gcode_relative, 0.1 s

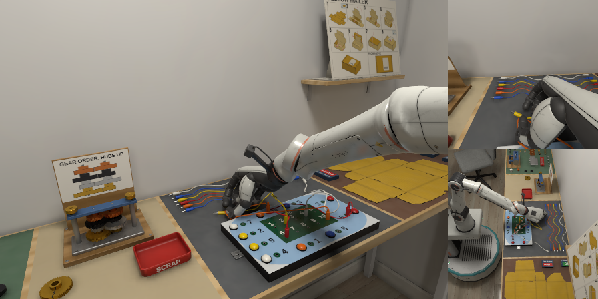R 690 -4 7, 18 53 -83, 94 -33 0, 5, tips 22 48 153, 25 88 157, 9 62 105, -14 57 94, -30 56 83. Base. Camera 90 313 419, 84 -44 -31, -48 -88 -3

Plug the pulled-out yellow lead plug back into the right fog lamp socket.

G91 G1 X0.0 Y0.0 Z0.0 A0.0 B0.0 C0.0 S8.9
M100 (thumb) -1.7 3.8 -2.5
M100 (index) 0.0 -2.0 0.0
